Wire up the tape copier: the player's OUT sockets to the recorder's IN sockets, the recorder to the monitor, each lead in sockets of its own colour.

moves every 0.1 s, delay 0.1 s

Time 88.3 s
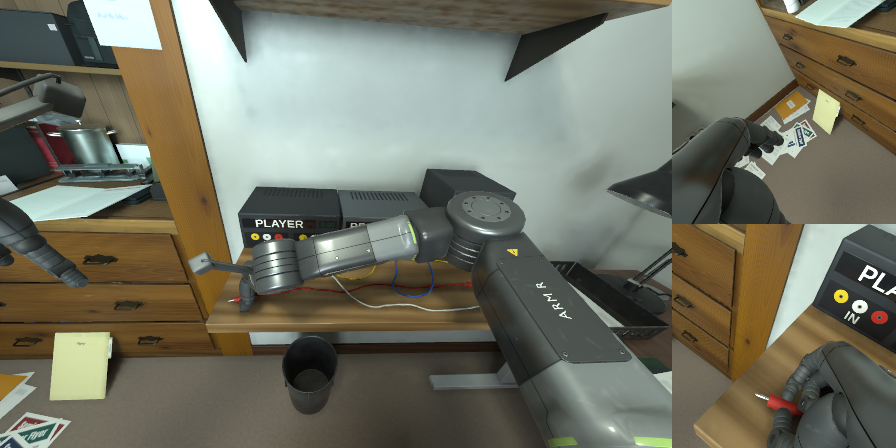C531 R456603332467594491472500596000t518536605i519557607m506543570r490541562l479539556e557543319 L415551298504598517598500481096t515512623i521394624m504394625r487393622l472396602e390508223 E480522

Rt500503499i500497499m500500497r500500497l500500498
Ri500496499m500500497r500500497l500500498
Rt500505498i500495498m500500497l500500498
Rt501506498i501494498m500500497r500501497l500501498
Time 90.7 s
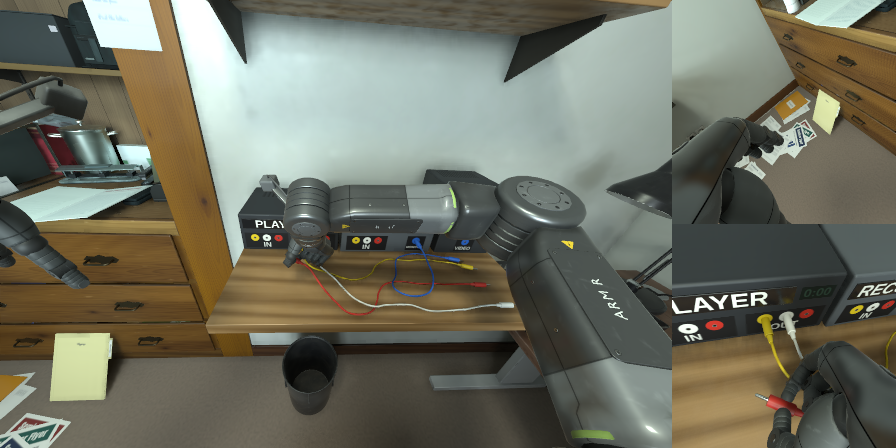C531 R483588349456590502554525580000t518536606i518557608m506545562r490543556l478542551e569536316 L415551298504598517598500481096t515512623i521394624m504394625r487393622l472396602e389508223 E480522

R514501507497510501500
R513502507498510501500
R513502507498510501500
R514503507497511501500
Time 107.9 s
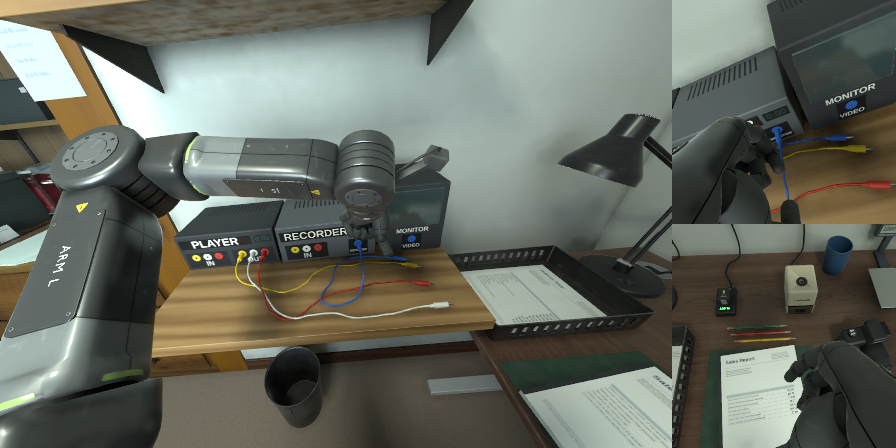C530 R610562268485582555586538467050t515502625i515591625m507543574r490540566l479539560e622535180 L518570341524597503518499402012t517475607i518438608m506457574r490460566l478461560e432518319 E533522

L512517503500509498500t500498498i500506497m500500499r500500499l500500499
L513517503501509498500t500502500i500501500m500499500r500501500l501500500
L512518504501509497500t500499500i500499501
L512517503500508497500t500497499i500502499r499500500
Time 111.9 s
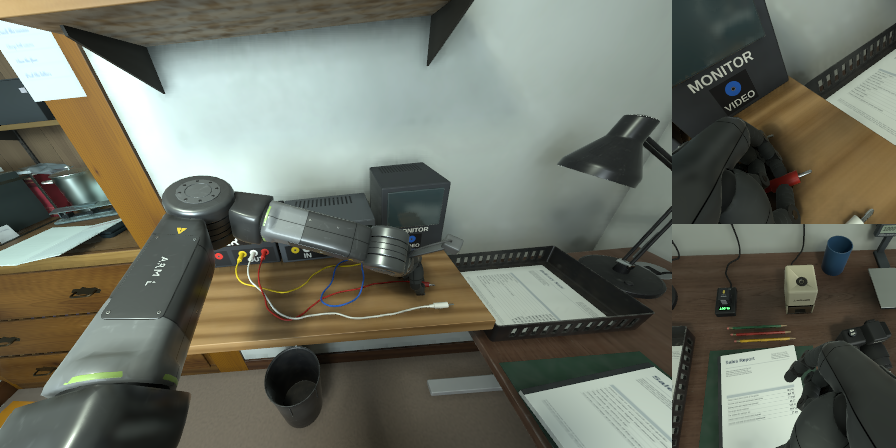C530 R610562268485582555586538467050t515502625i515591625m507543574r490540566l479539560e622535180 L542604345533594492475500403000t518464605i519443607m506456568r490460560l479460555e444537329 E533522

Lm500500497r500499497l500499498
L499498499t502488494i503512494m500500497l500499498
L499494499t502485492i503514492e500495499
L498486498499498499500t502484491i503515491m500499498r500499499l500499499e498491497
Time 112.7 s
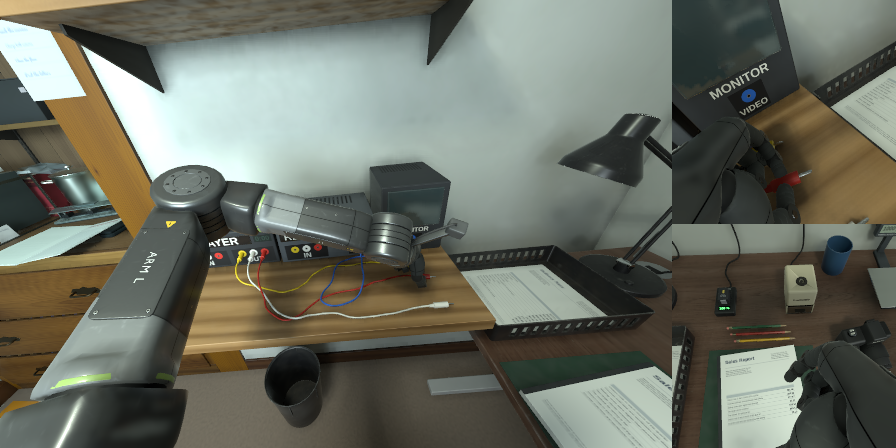C530 R610562268485582555586538467050t515502625i515591625m507543574r490540566l479539560e622535180 L541596343535594493484498401000t518464606i519443608m506455562r490458556l478458551e443532328 E533522

L474488492495482497500r500499499e487492495
L472491492495481497500e486495496
L472491492495481498500e488496496
L472490492495481498500t501491495i500509495e487494495
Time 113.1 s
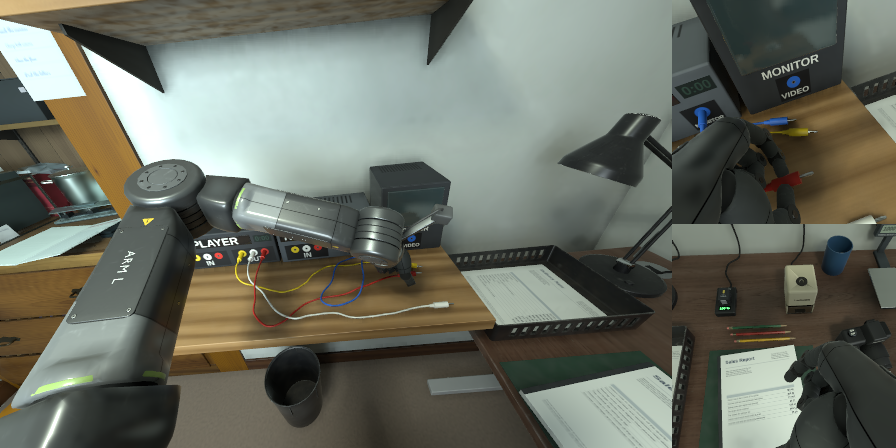C530 R610562268485582555586538467050t515502625i515591625m507543574r490540566l479539560e622535180 L531591341540592497510492401000t518464606i520443608m506455562r490457556l478458551e438530326 E533522

L472491491495481498500t501489494i500511494
L472491491495481498500t502487493i501512493
L472491492495480498500t502486492i503513492
L471492494495480498500t502484491i503514491
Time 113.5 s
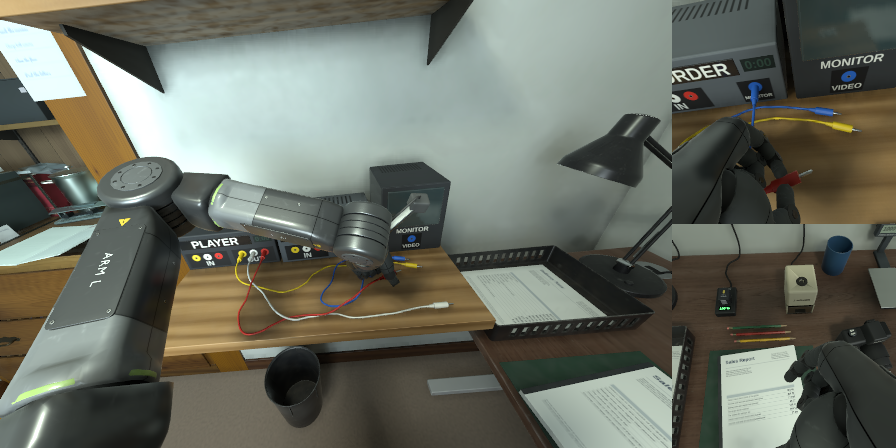C530 R610562268485582555586538467050t515502625i515591625m507543574r490540566l479539560e622535180 L520588337543590501536484408000t518464606i519444608m506455562r490457556l478458551e432528324 E533522

L470494497495480498500t502484490i503515490
L469496502495481498500
L468498507495481498500t502488493i502512493
L466500511495481498500t501493496i501508496r499499500
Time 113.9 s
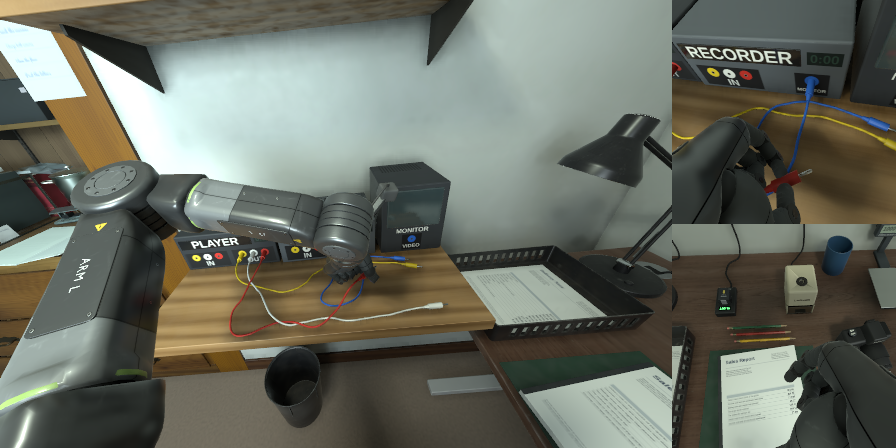C530 R610562268485582555586538467050t515502625i515591625m507543574r490540566l479539560e622535180 L506586338545589508562476425000t518464606i520443608m506455562r490457556l478458551e423529321 E533522

L466502515495481498500t501493497i500507496e479506493
L465503517495480498500
L465503518496480498500
L464504518496481498500
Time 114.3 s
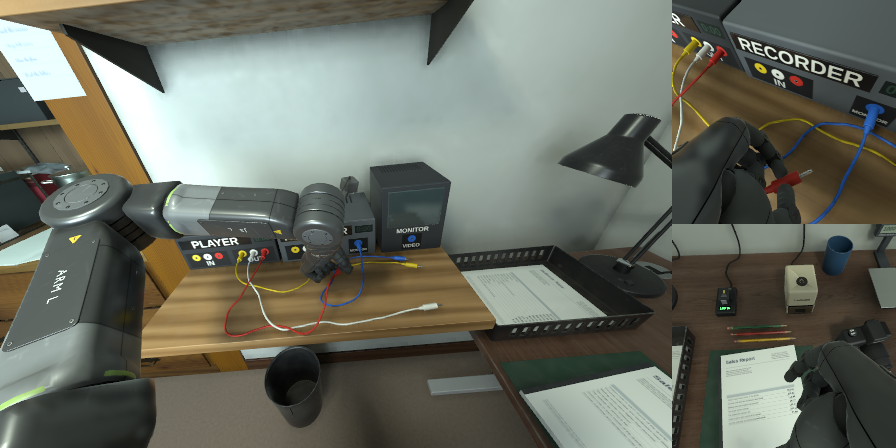C530 R610562268485582555586538467050t515502625i515591625m507543574r490540566l479539560e622535180 L494587344545588514577470444000t518464606i519444608m506455562r489457556l478458551e416531319 E533522

L465504518495481498500
L471505518496483499500
L479507518497485499500
L488510518497488499500
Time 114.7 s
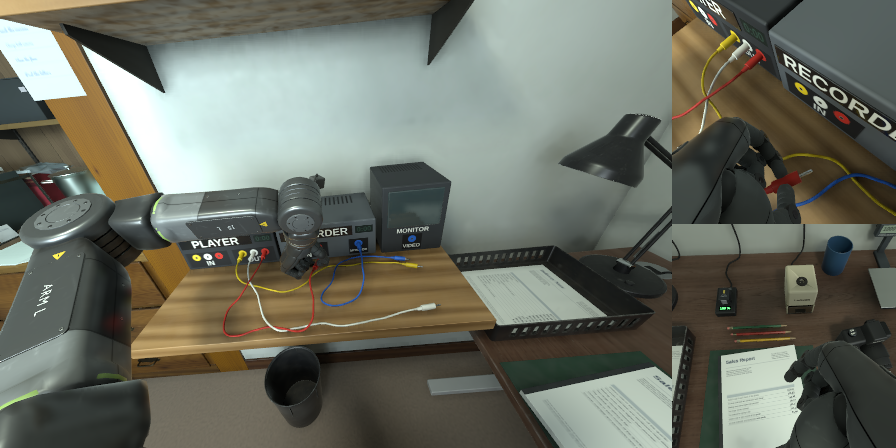C530 R610561268485582555586538467050t515502625i515591625m507543574r490540566l479539560e622535180 L481589352543588520588465467000t518464606i519444608m506455562r489457556l478458551e408537317 E533522

L495512518498490499500
L499510514499493499500
hold
hold
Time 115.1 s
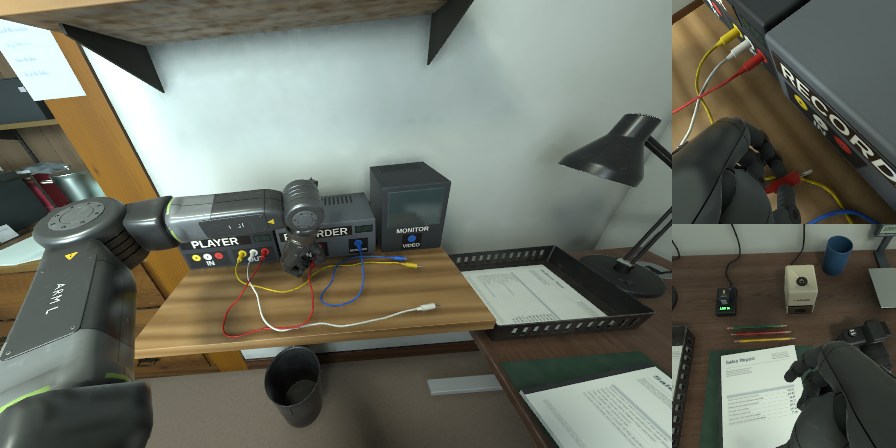C530 R610562268485582555586538467050t515502625i515591625m507543574r490540566l479539560e622535180 L479594359542588522591462480000t518464606i519444608m506455562r489457556l478458551e409539318 E533522

hold
hold
hold
hold
L501499501499497500500
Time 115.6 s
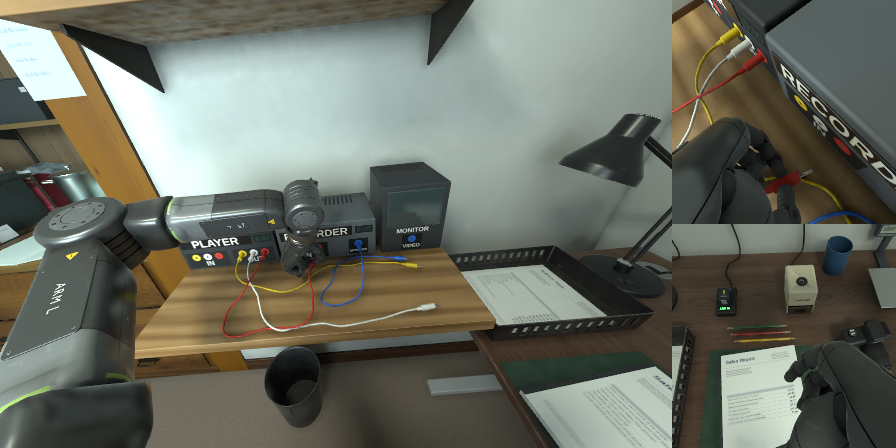C530 R610562268485582555586538467050t515502625i515591625m507543574r490540566l479539560e622535180 L479594359542588523590463480000t518464606i519444608m506455562r489457556l478458551e409539318 E533522

L502499503499494501500e509492503
L503499506499491501500
L503499508499489500500
L502500509499488500500
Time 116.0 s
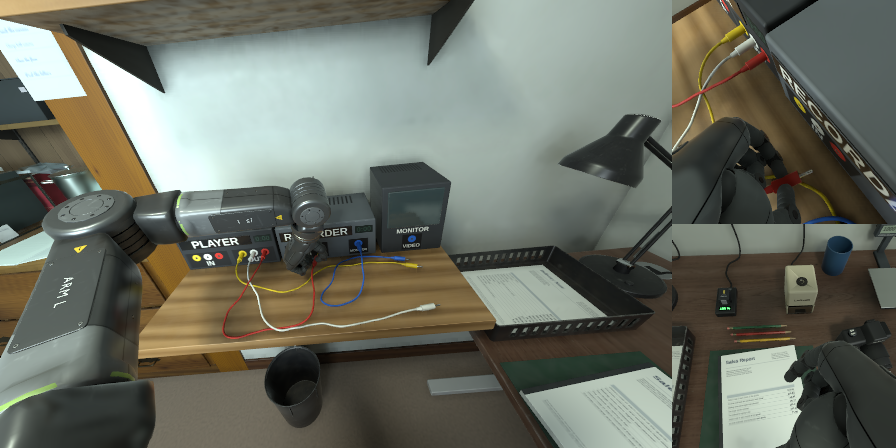C530 R610562268485582555586538467050t515502625i515591625m507543574r490540566l479539560e622535180 L480594362538589526592463491000t518464606i519444608m506455562r489457556l478458551e414536320 E533522

L502500510500489500500
L502499510500491500500
L502499508500493500500
L501499505500496500500
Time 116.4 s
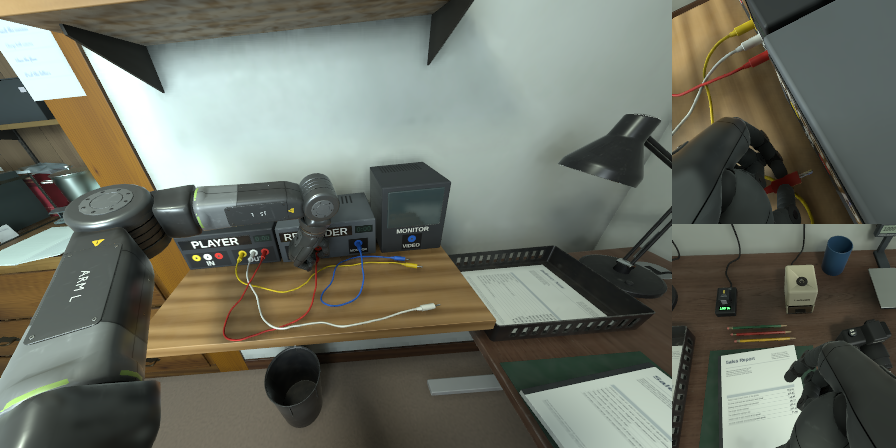C530 R610562268485582555586538467050t515502625i515591625m507543574r490540566l479539560e622535180 L481594366534589530593463504000t518464606i519444608m506455562r489457556l478458551e418535322 E533522

hold
hold
L499499499
hold
hold
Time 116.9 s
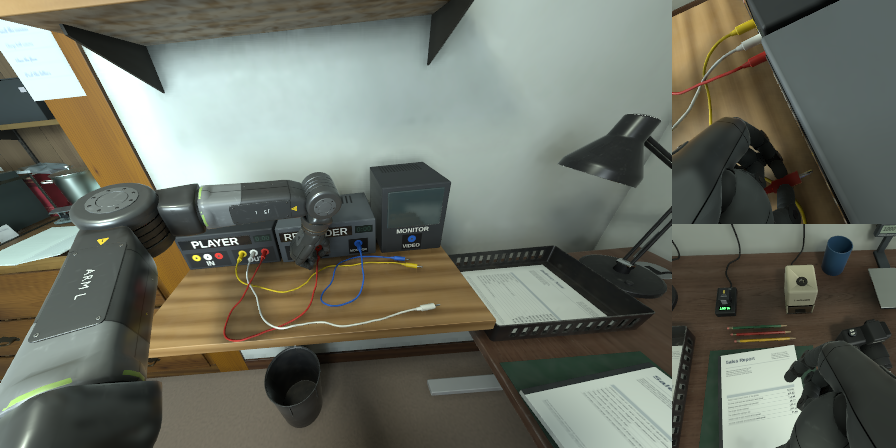C530 R610562268485582555586538467050t515502625i515591625m507543574r490540566l479539560e622535180 L481594367534589530593463505000t518464606i519444608m506455562r489457556l478458551e419535322 E533522

L499499501500499500500
L499498503501498499500
L499498505
L499499507500499500500
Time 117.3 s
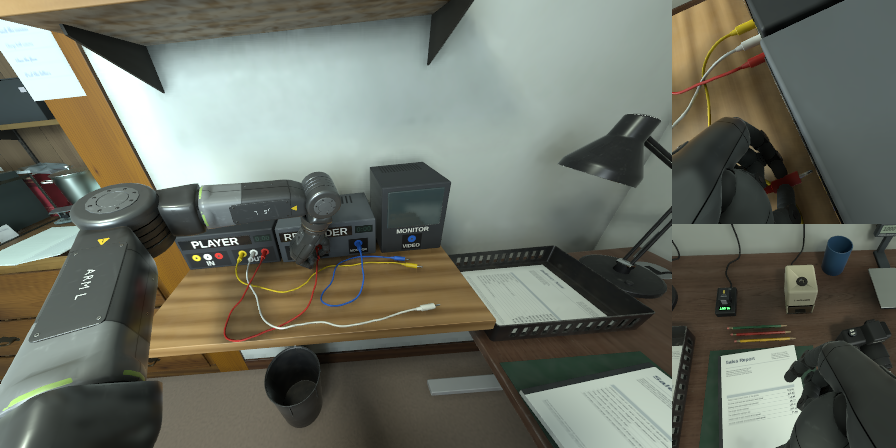C530 R610562268485582555586538467050t515502625i515591625m507543574r490540566l479539560e622535180 L481594368534589532592463506000t518464606i519444608m506455562r489457556l478458551e419536322 E533522

L499499508
L499499507
L499499505t502491495i501508496
Lt503489494i502509495
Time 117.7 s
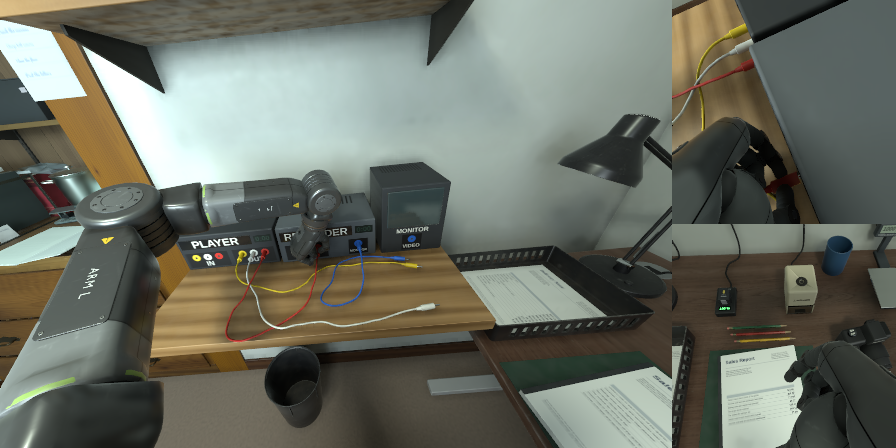C530 R610562268485582555586538467050t515502625i515591625m507543574r490540566l479539560e622535180 L481594371533589531593463507000t517464606i518444608m506455562r489457556l478458551e420536323 E533522

Lt502488494i502511494
Lt503486493i503512493
Lt503485491i503514491
hold
L499499500t501493497i501507497
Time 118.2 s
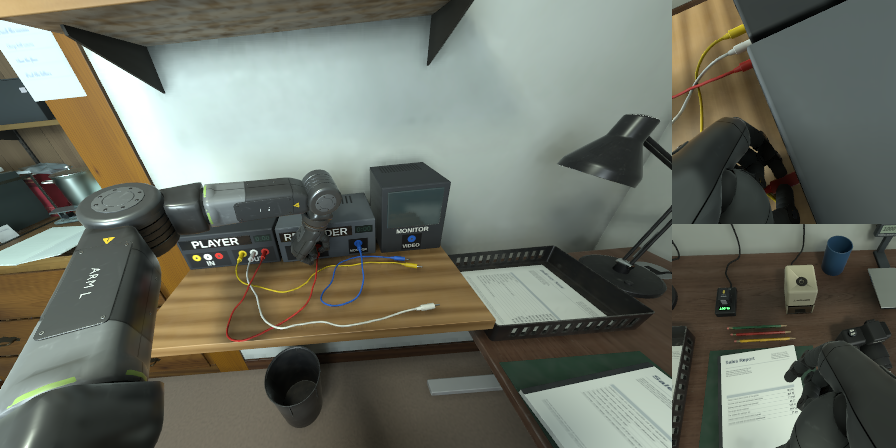C530 R610562268485582555586538467050t515502625i515591625m507543574r490540566l479539560e622535180 L481594371533589531593463507000t517464606i518444608m506455562r489457556l478458551e420536323 E533522

L499499499t500501500i500500501
L499499498i500499500
Lt500502500i500498500
Lt500502501i500498499
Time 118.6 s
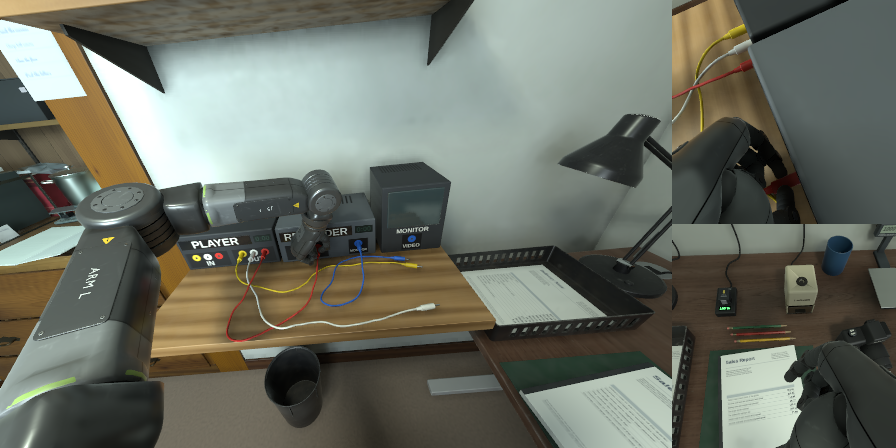C530 R610562268485582555586538467050t515502625i515591625m507543574r490540566l479539560e622535180 L481594370533589531593463507002t517466606i518442609m506455562r489457556l478458551e420536323 E533522

Lt500503501i500498499
L500499497502500500500t500502500
L500499494505500500500t500500499i499498500m500501503r500502502l500501502
L500499492506499500500m500501506r500501504l500501503
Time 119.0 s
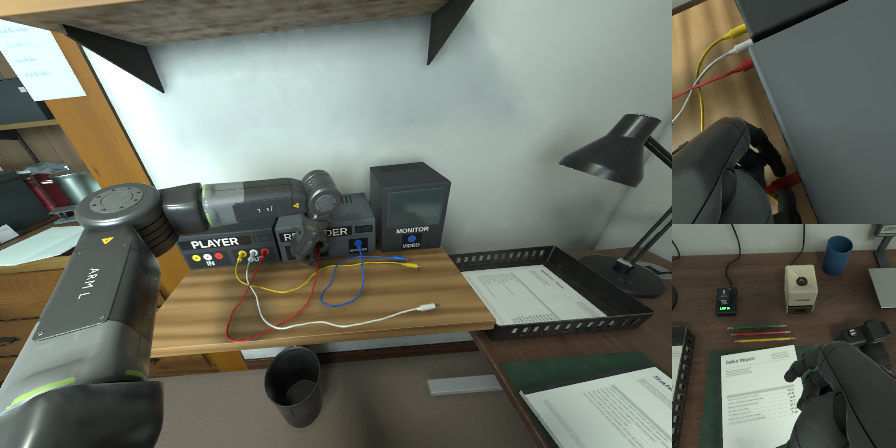C530 R610562268485582555586538467050t515502625i515591625m507543574r490540566l479539560e622535180 L481594370533589532593463506006t517468607i518440608m506455562r489457556l478458551e420536322 E533522

L500499491506499500500i500499500r500502507l501502506
L501499491506499500500m500500506l501501504
L501499492506499500500m500500506r500500503l500500503
L500499494505499500500m500501505r500500502l500500502
